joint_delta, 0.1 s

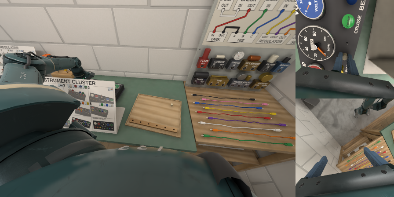R joints 18 120 -1 99 122 -102 8, 314 -474 439, 0 0 -100, 0 100 0, 110. L joints 82 75 -118 43 116 -65 65, 352 706 68, 0 1 -100, -98 -21 0, 15. Torso joints 494. Base. Head 31 47. Camera 98 41 572, 58 35 -73, 52 -86 0

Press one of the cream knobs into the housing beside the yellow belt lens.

R500500499501500501501500 L503501501500497496500515 B500500500 E499500
